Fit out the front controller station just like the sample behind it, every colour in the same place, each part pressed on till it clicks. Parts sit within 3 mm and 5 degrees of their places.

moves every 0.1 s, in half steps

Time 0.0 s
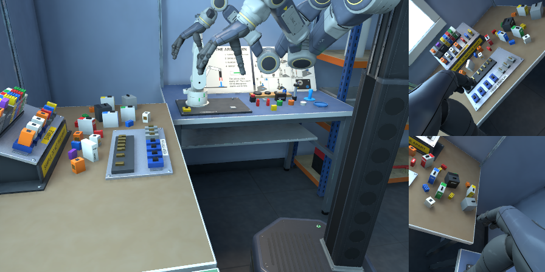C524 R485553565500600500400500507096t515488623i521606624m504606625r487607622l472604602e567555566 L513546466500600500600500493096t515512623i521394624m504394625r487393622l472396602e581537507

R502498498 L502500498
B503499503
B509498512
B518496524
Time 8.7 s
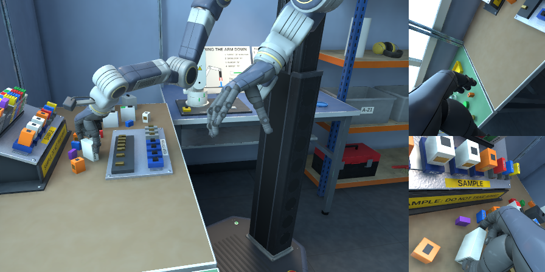C524 R416601453500600500422500562031t515515624i515578625m506544572r490540564l478539558e481556502 L519562394507592462599500517096t515512623i521394624m504394625r487393622l472396602e542556477

R509436514500490500500m500500497r500500497
R518434528500478500500t503538488i506463488m500500497r500500497l501501497
R526446540500470500500m500500497r500500497
R529466543500466500500i503462488m500500497r500500497l500500498
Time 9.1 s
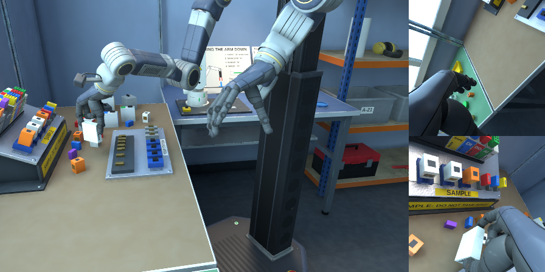C524 R420587458500600500413500550029t513517624i524578626m506544568r490540561l479540555e484560509 L519562394507592462599500517096t515512623i521394624m504394625r487393622l472396602e542556477

R530482544500464500500t506537489i496462487m500500497r500500497l500500498
R529492543500464500500
R527496541500464500500t509537489m500500497r500501498l500501498
R530498541500464500500
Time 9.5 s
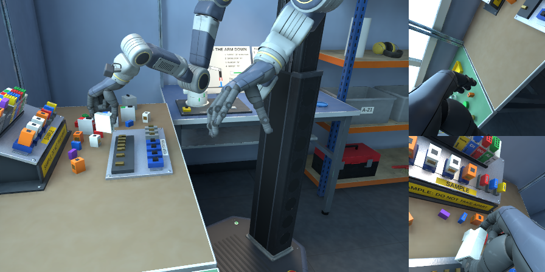C524 R426585468500600499403500524030t517516625i513578625m506544565r490540558l479540553e493565521 L519562395507592462599500517096t515512623i521394624m504394625r487393622l472396602e542557477

R530500541500464500500
R529500543500464500500t500538488i506463489m500501499r499501499l500501499
R527502544500466500500
R529510543500466500500
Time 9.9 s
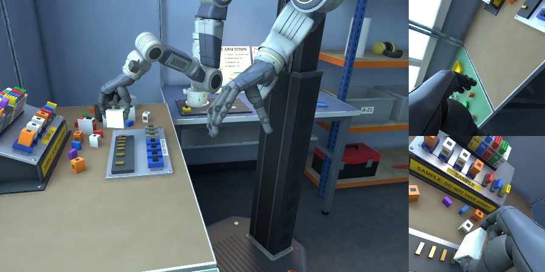C524 R432585477500600499400500496030t518516625i513578625m506545563r490541557l478542552e505568532 L519562395507592462599500517096t515512623i521394624m504394625r487393622l472396602e542557477

R526522534501470501500t500538488i506463488r500502499l500500499
R515536522501482501500
R509536511500492500500
R504518504
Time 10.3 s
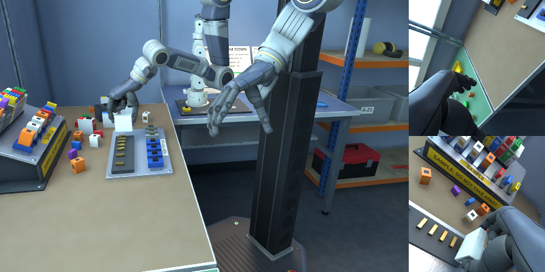C524 R436592482500600500402500481030t517516625i513578625m506545563r490543556l478542551e515567538 L519562395507592462599500517096t515512623i521394624m504394625r487393622l472396602e542557477

hold
R500498500500500500500
hold
hold
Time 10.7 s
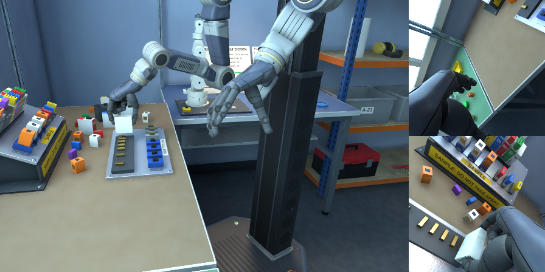C524 R435592482500600500402500481030t516516625i513578625m506545563r490543556l478542551e516567538 L519562395507592462599500517096t515512623i521394624m504394625r487393622l472396602e542557477

R503502500500494500500t500538488
R501506499500488500500
R500508500500490500500
R501508501
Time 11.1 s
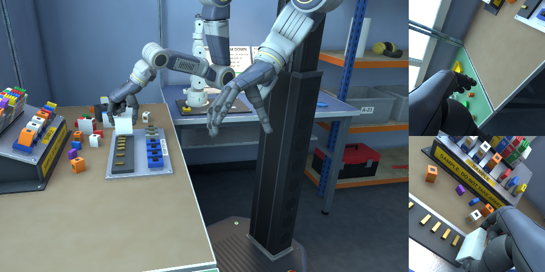C524 R435593482500600500403500475030t514516624i513578625m506545563r490543556l478542551e516567538 L519562395507592462599500517096t515512623i521394624m504394625r487393622l472396602e542557477

R503510500
R503516500
R503522500
R503528503
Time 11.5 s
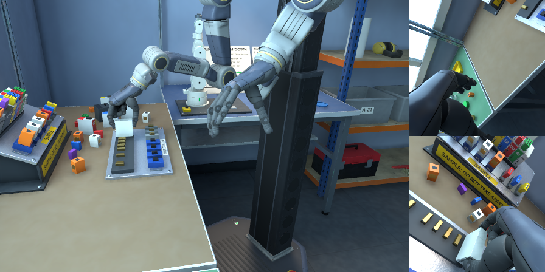C524 R435596482499600499403499475031t514515624i513577625m506545563r490543556l478542551e517567539 L519561395506592462599500517096t515512623i521394624m504394625r487393622l472396602e542556477

R502536504
R502542504t503539489
R501536501
hold
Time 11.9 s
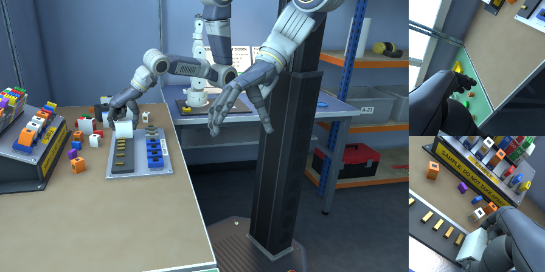C524 R435598482499600499403499475031t515515624i513577625m506545563r490543556l478542551e518567539 L519561395506592462599500517096t515512623i521394624m504394625r487393622l472396602e542556477

hold
R501518501
R501506501t503530493i505472493
R501504501t501510499i502490499
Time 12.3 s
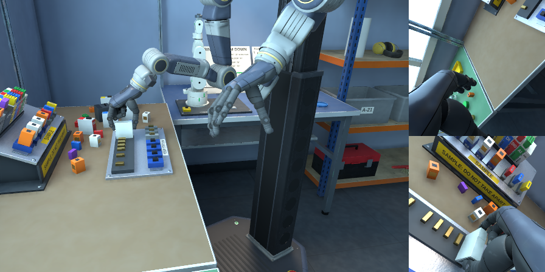C524 R435597482500600500403500475031t515515624i513577625m506545563r490543556l478542551e517567539 L519562395506592462599500517096t515512623i521394624m504394625r487393622l472396602e542557477

R503502500t500499500i500501500
Rt499499500i499502500
Rt499498500i499503500
Rt500497500i500504500
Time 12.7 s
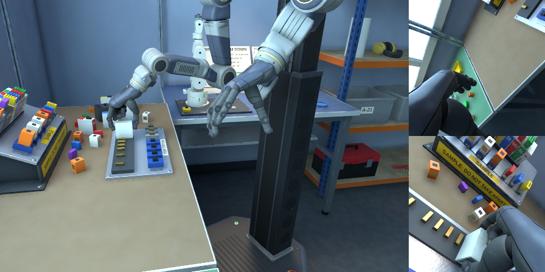C524 R435598482500600500403500475035t515512624i513580625m506545563r490543556l478542551e517567539 L519562395507592462599500517096t515512623i521394624m504394625r487393622l472396602e542557477

Rt500491499i501509500m500499505r500498503l501499504
R501498501t500494500i501507501m500498507r500497504l500499503
R501492501t500497500i501503500m500498507r500499505l501498506
R501470501m500500506r500499503l500499503
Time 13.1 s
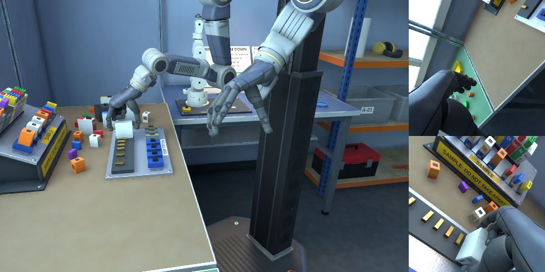C524 R435597482500600500403500474045t515505624i514588625m506543570r490541560l478540554e517567539 L519561395507592462599500517096t515512623i521394624m504394625r487393622l472396602e542557477

R500446506i501499500m500501504l500500503
R497440527t500501500m500501503r500500502l500500502
R493448556500502500500r500500502
R491468578r500500502l501500502
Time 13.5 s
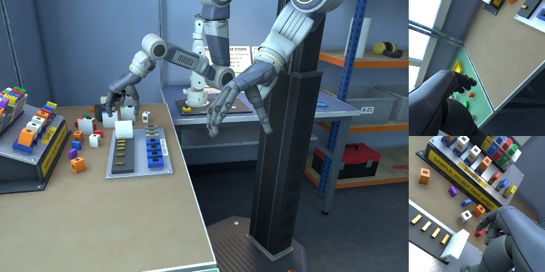C524 R434587486500600500403500475044t515506624i515587625m506544574r490541562l478540558e516567538 L519562394507592462599500517096t515512623i521394624m504394625r487393622l472396602e542557477

R487488594500502500500r500500502
R487496600500504500500r500500502
R487498600r500500502l500499501
R486500598500502500500
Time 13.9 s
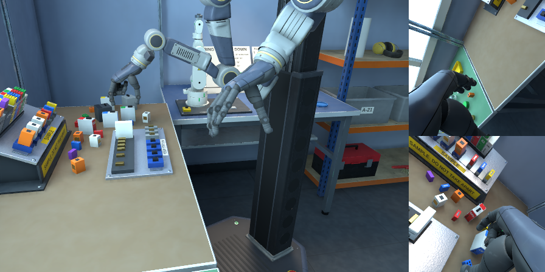C524 R431584510500600499403500477044t515507624i515587625m506544574r490540565l479539559e523567537 L519561395506592462599500517096t515512623i521394624m504394625r487393622l472396602e542557477

R486502598
R487508591501502501500
R491514581
R494524557501502499500
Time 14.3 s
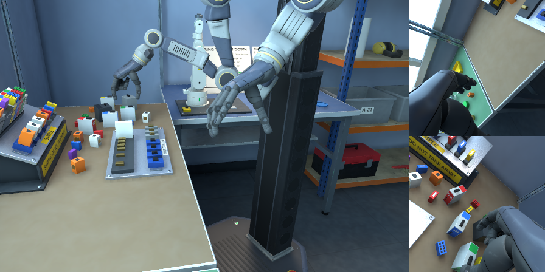C524 R428586530500600500402500478044t515507624i515587625m506544574r490540566l478539560e523567534 L519562395507592462599500517096t515512623i521394624m504394625r487393622l472396602e542557477

R497530533
R501520514
hold
hold
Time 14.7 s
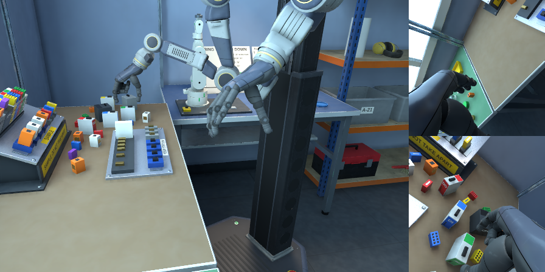C524 R427590534501600500402501479044t515507624i515587625m506544574r490540566l478539560e523567534 L519562395507592462599500517096t515512623i521394624m504394625r487393622l472396602e542557477

hold
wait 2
R501500499
hold
hold
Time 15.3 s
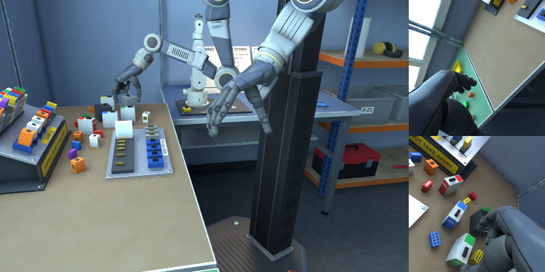C524 R427590534500600500402500479044t515507624i515587625m506544574r490540566l478539560e523567534 L519562395507592462599500517096t515512623i521394624m504394625r487393622l472396602e542557477

R503498500
hold
R503502500
R501522501499502501500
R501544501t500504500i500496500
R501550501t500505500i500495500
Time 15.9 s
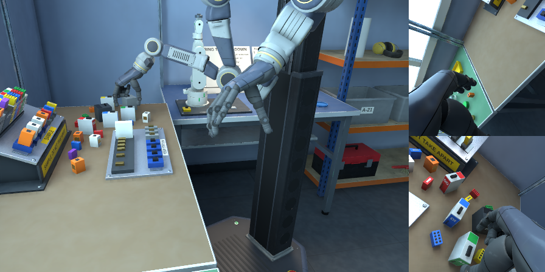C524 R427595534500600499402500480043t515507624i515586625m506544574r490540566l478539560e525566534 L519562395507592462599500517096t515512623i521394624m504394625r487393622l472396602e542557477

R501546501t500505500i500495500
R500526500501500501500t500505500i500495500
Ri500495500
R503500500t500503500i500495500
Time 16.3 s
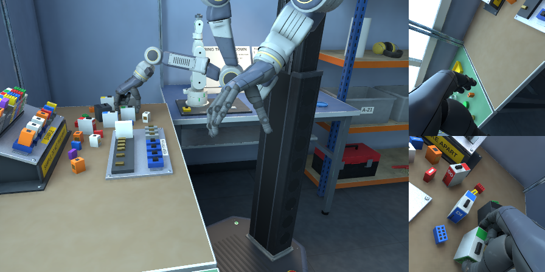C524 R427602534500600500402500480034t515513624i515580625m506544574r490540566l478539560e527566535 L519562395507592462599500517096t515512623i521394624m504394625r487393622l472396602e542557477

Rt500504500i500495500
Rt501519498i502481497m500500498r500500498l501501498
R503494500t503532493i504468492m500500497r500500497
R504468498t503536490i504464489m500500497l501500497
R503438494t503539489i504463488m500500497r500500497l501500497
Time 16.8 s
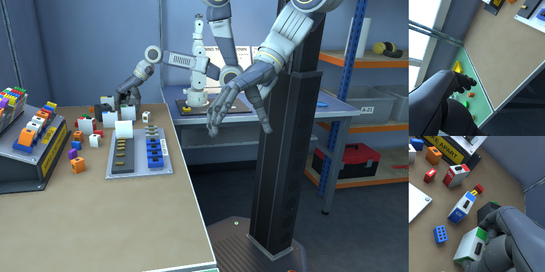C524 R427599534500600500402500479030t515515624i514577625m506544571r490540563l479539558e527566534 L519562395507592462599500517096t515512623i521394624m504394625r487393622l472396602e542557477

R505418480m500500497r500500497
R508410461m500500497r500500497l500500498
R513422439t503538488m500500497r500500497l500500498
R515440419
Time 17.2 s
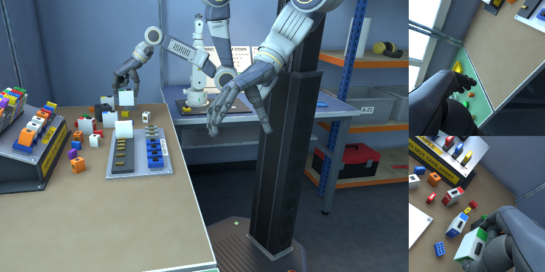C524 R428581525499600500402499480030t515515625i513577625m506544568r490540560l479539555e521567535 L519562395507592462599500517096t515512623i521394624m504394625r487393622l472396602e542557477

R517460404i507463488m500500497r500501497l500501498
R518478400
R518488397m500500497l500501498
R520496396
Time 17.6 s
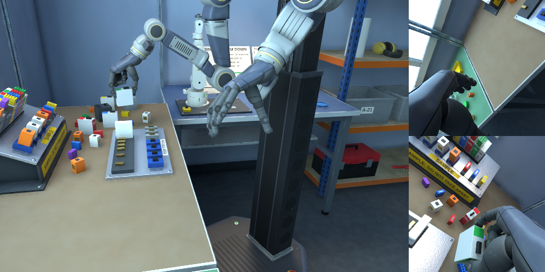C524 R432576503500600500402500480028t510517624i526577626m506544565r490541557l479540552e516568536 L519562395507592462599500517096t515512623i521394624m504394625r487393622l472396602e542557477

R520498396t510536489i494462486m500501498r499501499l500501499
R520500399499502499500t513536489l500501499
R516504409
R514514423t512537489r500502499
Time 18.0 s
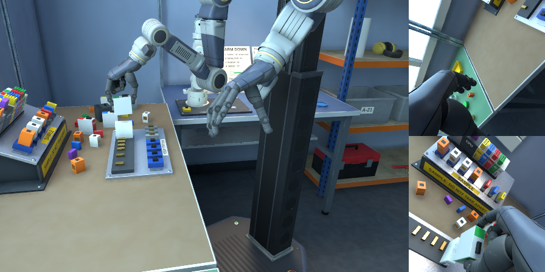C524 R436576481500600500402500481030t515516624i521578626m506545563r490542556l478542551e507568533 L519562395507592462599500517096t515512623i521394624m504394625r487393622l472396602e542557477

R509536457
R505556488
R503560500
R502552504
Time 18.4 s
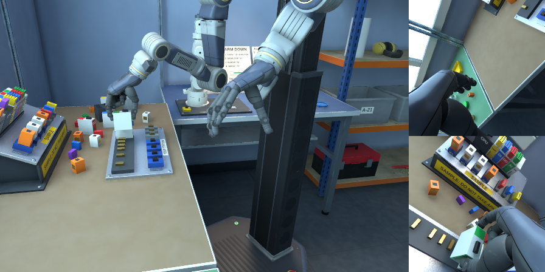C524 R437585475500600500402500481031t520516625i520578626m506545563r490543556l478542551e509568535 L519562394507592462599500517096t515512623i521394624m504394625r487393622l472396602e542556477

R500536506
R499520507
R500506506
hold
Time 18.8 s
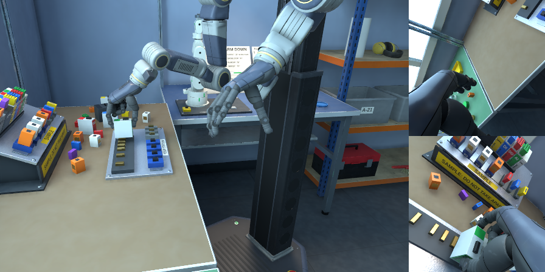C524 R437592476500600500402500481031t520516625i520578626m506545563r490543556l478542551e512568536 L519562395507592462599500517096t515512623i521394624m504394625r487393622l472396602e542557477

hold
hold
hold
R501470501
R501438501
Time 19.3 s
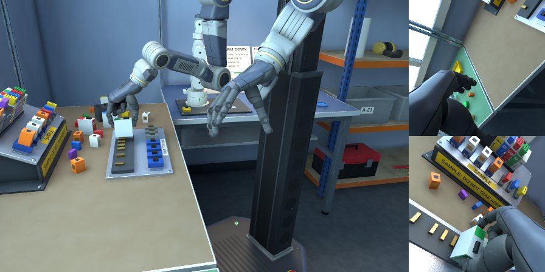C524 R437590476500600500402500481031t520516625i520578626m506545563r490543556l478542551e511568536 L519562395507592462599500517096t515512623i521394624m504394625r487393622l472396602e542557477

R502416504
R499414516501500501500
R492440550
R488474584503500500500
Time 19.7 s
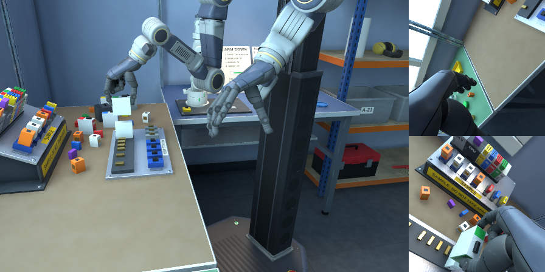C524 R436574479499600500402499480031t521516625i520578626m506545563r490543556l478542551e506568532 L519562394507592462599500517096t515512623i521394624m504394625r487393622l472396602e542557477

R487492600504500501500
R485498603504500501500
R485500603504500501500
R486502601504500501500
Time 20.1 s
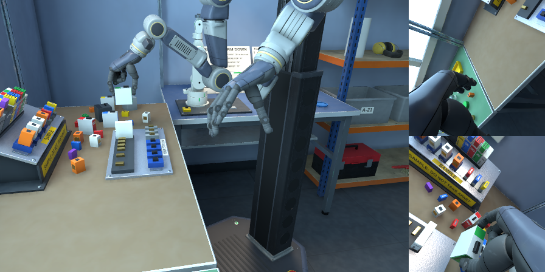C524 R432573504499600503402499480031t521516625i520578626m506545563r490543556l478542551e514568535 L519561395506592462599500517096t515512623i521394624m504394625r487393622l472396602e542557477

R486510598504500501500
R487520591504500501500
R490524573
R494526554501500501500
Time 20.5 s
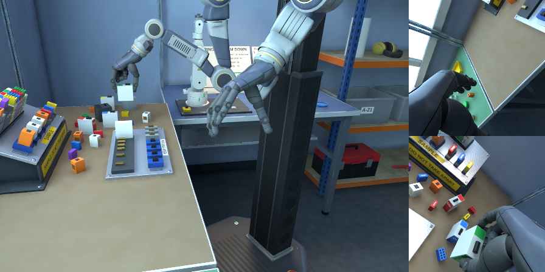C524 R429577524498600505402499480031t521516625i520578626m506545563r490543556l478542551e519567535 L519562395507592462599500517096t515512623i521394624m504394625r487393622l472396602e542557477

R496530537
R497532527501500501500t502538488i500462487
R500534521
R499536516501502501500
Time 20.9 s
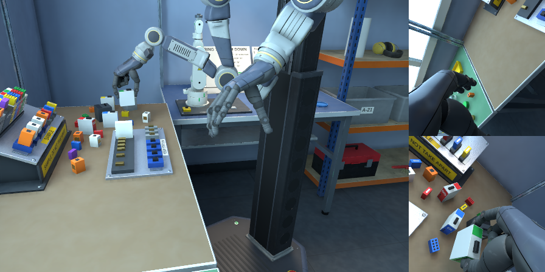C524 R428584530498600506402499480029t516516624i533576626m506545563r490543556l478542551e523567535 L519562395507592462599500517096t515512623i521394624m504394625r487393622l472396602e542557477

R500538511t508538488i487461485
R502538507501500501500t513538488i485461484
R503540503t515538487
R501540499t511538488i497461486
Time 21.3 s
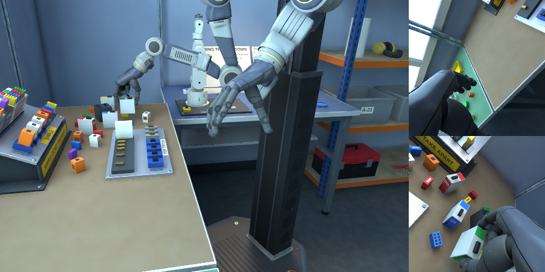C524 R427592532497600507402499481031t520516625i519578626m506545563r490543556l478542551e527566535 L519562395507592462599500517096t515512623i521394624m504394625r487393622l472396602e542557477

R501538499t502538488i503464488
R501534501t495538489i505466490
R501524501t492538489e505498494
R503514500
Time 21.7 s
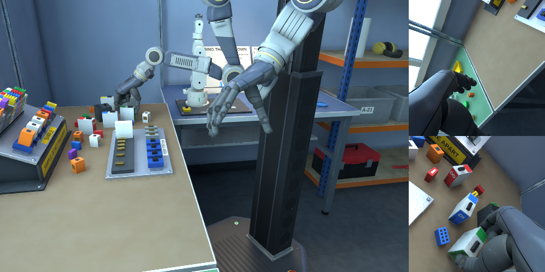C524 R427600532498600507402499480029t529516624i513576625m506545563r490543556l478542551e529565535 L519562395507592462599500517096t515512623i521394624m504394625r487393622l472396602e542557477

Rt493537489i506464489
hold
Rt494537489i506463488
hold
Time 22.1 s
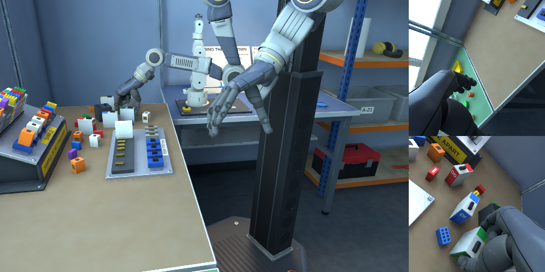C524 R427601532497600507402499481030t524516624i513577625m506545563r490543556l478542551e530565535 L519562395507592462599500517096t515512623i521394624m504394625r487393622l472396602e542556477

Rt497528493i505471492
R501502501t500510499i502490499
Rt502499500i500501500
Rt502498500i500502500
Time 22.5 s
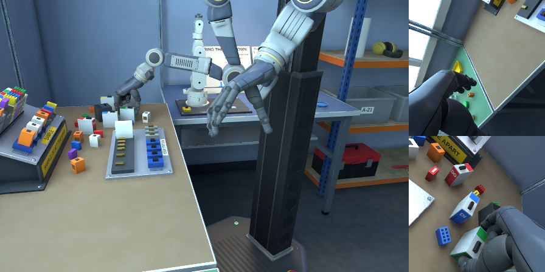C524 R427602532497600507402499481031t523515625i513578625m506545563r490543556l478542551e529565535 L519562395507592462599500517096t515512623i521394624m504394625r487393622l472396602e542556477

Rt501497500i500503500
Rt500496500i500503500
Rt496490500i501509500m500499505r500498503l500498504
Rt493493500i501506500m500498507r500496505l500499503
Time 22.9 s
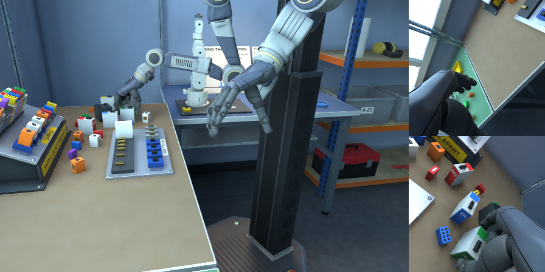C524 R427602532497600507402499481039t524510625i513584626m506544564r490543556l478541552e530565535 L519562395507592462599500517096t515512623i521394624m504394625r487393622l472396602e542556477

Rt493496500m500498508r500499505l501498506
Rt495500500i501499500m500500506r500499503l501499504
Rt497501500m500501504r500500502l500500503
Rm500501503r500500502l500500502
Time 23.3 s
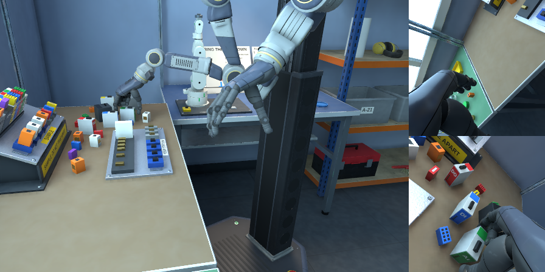C524 R427602532497600507402499481044t516506625i515587625m506543572r490540562l478539557e530565535 L519562395507592462599500517096t515512623i521394624m504394625r487393622l472396602e542556477

Rr500500502
Rt499500500r500500502
R503496500r500500502l501500501
Rr500500502
R501494501r500500502
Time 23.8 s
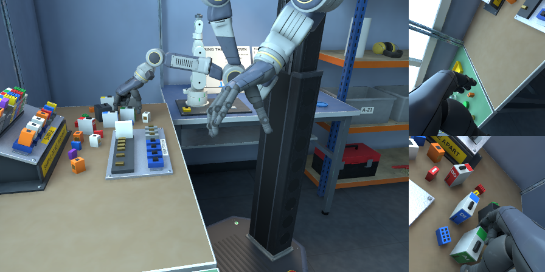C524 R427602532497600507402499481044t515506625i515587625m506544574r490540565l479539559e530565535 L519562395507592462599500517096t515512623i521394624m504394625r487393622l472396602e542556477

R501474501
R503450500499500499500
R504432498496500499500
R503432497494500497500
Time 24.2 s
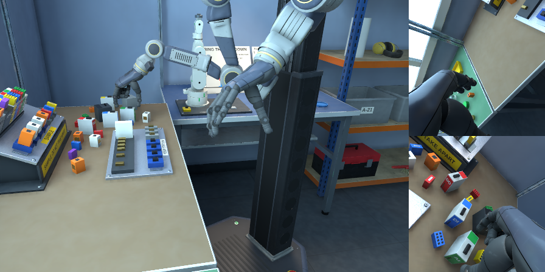C524 R427592532498600506402499481044t515506625i515587625m506544574r490540566l479539559e527566535 L519562395507592462599500517096t515512623i521394624m504394625r487393622l472396602e542556477

R503470497491500498500
R503508497490500496500
R504516498
hold
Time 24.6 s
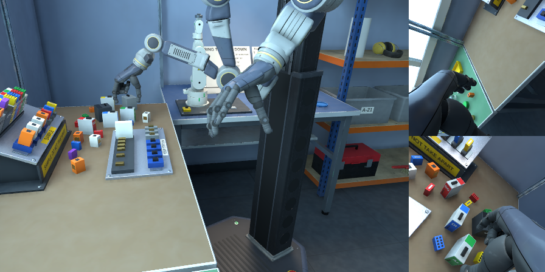C524 R428590531500600500402500481044t515506625i515587625m506544574r490540566l479539559e525566534 L519562395507592462599500517096t515512623i521394624m504394625r487393622l472396602e542556477

hold
hold
R500486500499506501500
R500476500499512501500
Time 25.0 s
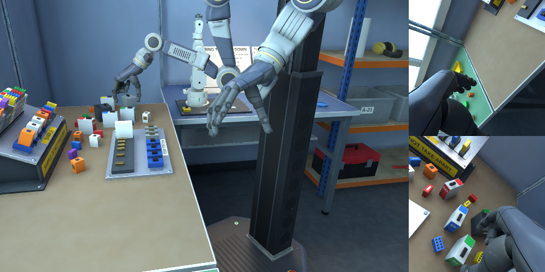C524 R428589531500600500402500482044t515506625i515587625m506544574r490540566l479539559e524566534 L519562395507592462599500517096t515512623i521394624m504394625r487393622l472396602e542556477

R501482501500518500500
R501496501500522500500
R501512501500516500500
R501522501500510500500
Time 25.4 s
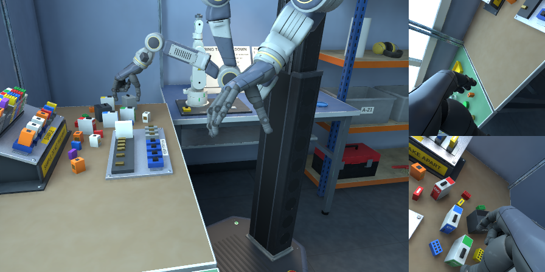C524 R427589531500600500400500497044t515506625i515587625m506544574r490540566l479539559e525566534 L519562395507592462599500517096t515512623i521394624m504394625r487393622l472396602e542556477

R501516501
hold
hold
R503522500
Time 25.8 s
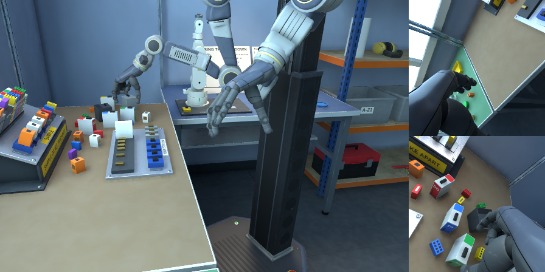C524 R427591531500600500400500498044t515506625i515587625m506544574r490540566l479539559e526566535 L519562395507592462599500517096t515512623i521394624m504394625r487393622l472396602e542556477

R503546500t500503500i500496500
R503552500
R503546500t500504500i500496500
R501526499t500503500i500495500
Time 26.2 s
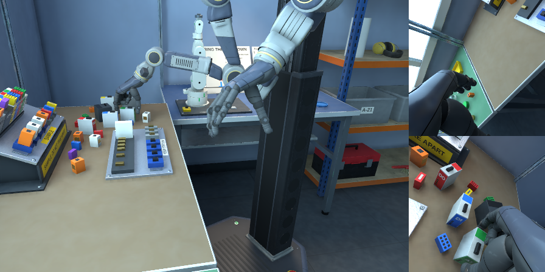C524 R427602531500600500400500498038t515510625i515582626m506544574r490540566l479539559e529565535 L519562395507592462599500517096t515512623i521394624m504394625r487393622l472396602e542556477

Rt500503500i500495500
R501500501t500503500i500495500
Rt500503500i500495500
R503498503500502500500t500499500i500499500
Rt501513499i502486498m500500499r500500499l500500499
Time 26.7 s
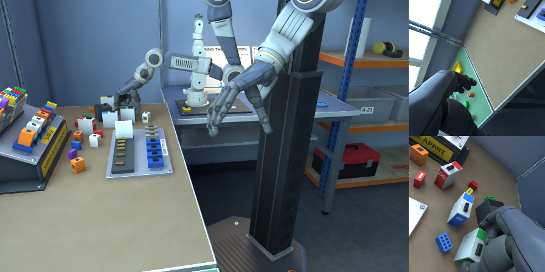C524 R427602531500600500400500498035t515511625i515578626m506544574r490540566l479539559e530565535 L519562395507592462599500517096t515512623i521394624m504394625r487393622l472396602e542556477

Rt502528495i503473494m500500497r500500497l500500497
R503494500t503538490i504465488
R503470500m500500497r500500497
R503440497t503539489i506463487m500500497r500500497l501501498
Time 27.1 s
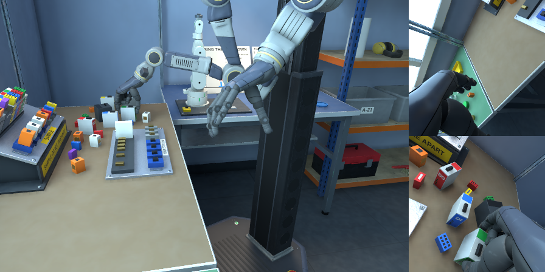C524 R427599531500600500400500499031t515514624i514576625m506544571r490540563l479539557e529565535 L519562395507592462599500517096t515512623i521394624m504394625r487393622l472396602e542556477

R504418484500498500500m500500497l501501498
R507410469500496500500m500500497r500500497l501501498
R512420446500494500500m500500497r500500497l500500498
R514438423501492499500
